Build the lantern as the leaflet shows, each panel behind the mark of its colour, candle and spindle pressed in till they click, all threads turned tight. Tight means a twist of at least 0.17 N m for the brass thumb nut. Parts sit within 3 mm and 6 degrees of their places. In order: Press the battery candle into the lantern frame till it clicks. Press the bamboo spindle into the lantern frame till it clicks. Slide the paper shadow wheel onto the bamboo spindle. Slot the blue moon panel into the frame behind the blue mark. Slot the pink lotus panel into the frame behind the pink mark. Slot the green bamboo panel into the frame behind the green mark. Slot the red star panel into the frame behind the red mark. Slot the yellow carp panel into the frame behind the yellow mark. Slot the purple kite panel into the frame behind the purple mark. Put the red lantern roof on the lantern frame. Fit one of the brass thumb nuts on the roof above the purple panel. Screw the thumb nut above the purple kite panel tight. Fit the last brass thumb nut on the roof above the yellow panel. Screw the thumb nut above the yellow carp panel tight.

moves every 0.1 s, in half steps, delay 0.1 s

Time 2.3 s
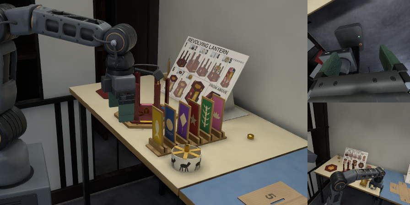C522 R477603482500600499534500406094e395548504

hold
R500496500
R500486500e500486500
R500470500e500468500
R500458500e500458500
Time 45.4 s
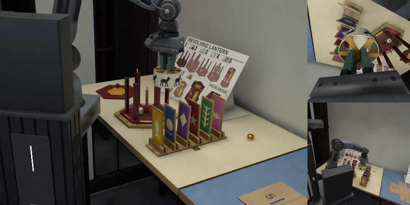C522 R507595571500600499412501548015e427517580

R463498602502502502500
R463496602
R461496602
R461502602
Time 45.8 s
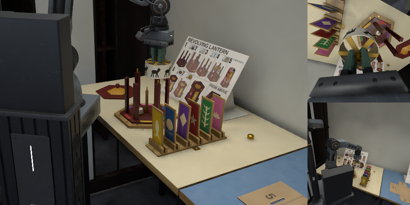C522 R501594590500600499412500548015e420516582

R463514600502502500500
R471538586
R476562569
R485572543
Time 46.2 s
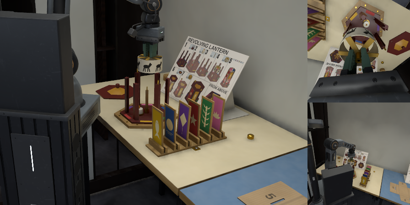C522 R493601611500600500413501549015e420516583

R494568521502502500500
R499552508
R500534502
R500516500
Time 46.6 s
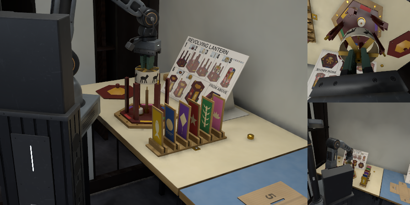C522 R492612614500600500413500550015e426517586

hold
hold
hold
R502516500498500500500
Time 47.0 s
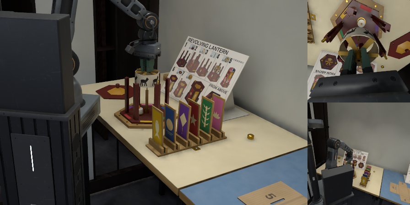C522 R492613614501600500413500550015e426517586

R502534500
R500548500498500502500
R500550500
R502546500
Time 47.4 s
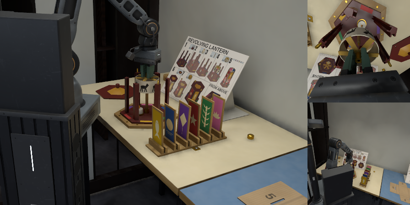C522 R492622614499600499413500550015e432518588

R502540500
R500530500
R500522500
R500518500
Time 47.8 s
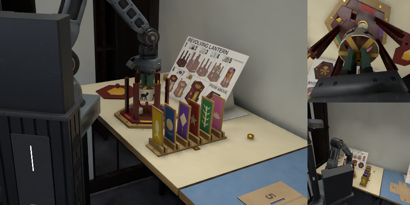C522 R492629614499600499413500550015e437520590

R500516500
R500516500
R500516500
hold
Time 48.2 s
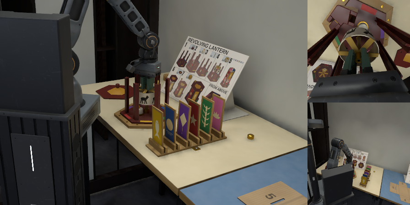C522 R493633614500600499413500550015e439521591

hold
R500502500500500500515
hold
hold
hold
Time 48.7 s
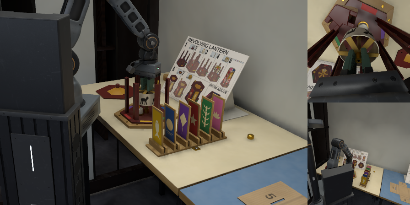C522 R493633614500600499413500550024e439521591

hold
hold
R500494500
R500470500
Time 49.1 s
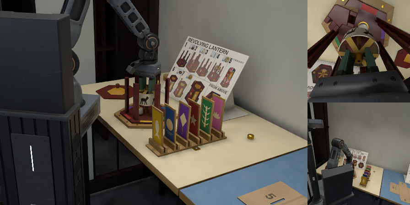C522 R492632614499600499413500550030e439521591

R500440498500498500500
R502416489500486500500
R510406474500470500500
R520426444500462500500
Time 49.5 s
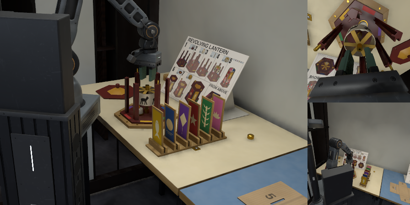C522 R493616611500600499408500540030e429517586

R530456416500460500500
R537478400500460500500
R540488395500460500500
R538494394498462498500
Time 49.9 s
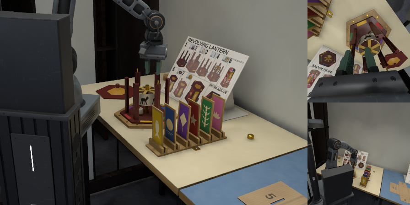C522 R500609591500600500401500512030e427517583

R540494393498462498500
R540494393498462500500
R540494393500464500500
R538496392500462500500
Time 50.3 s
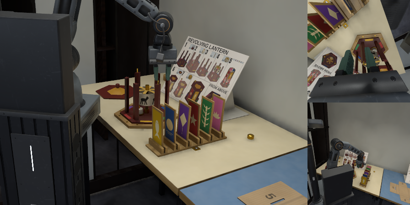C522 R509608566500600501402500481030e433518579

R536502396498460498500
R531526413498460498500
R523548437498462500500
R514552465498472500500
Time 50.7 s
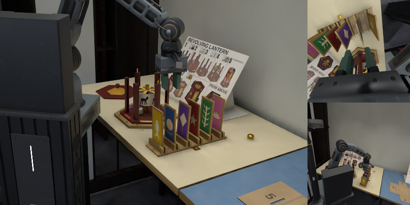C522 R514614550500600500411500454030e442522573

R506540487500482500500
R501520496500492498500
R500508498
hold
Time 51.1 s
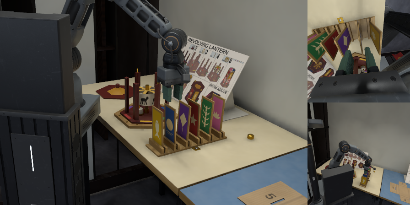C522 R514618549501600500414501450030e445523571

hold
R498524498
R495550497
R498556498
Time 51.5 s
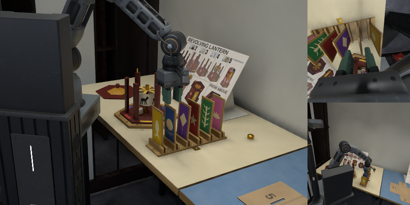C522 R514625548501600500414501450030e448524570

R500546500
R500534500
R500526500
R500514500
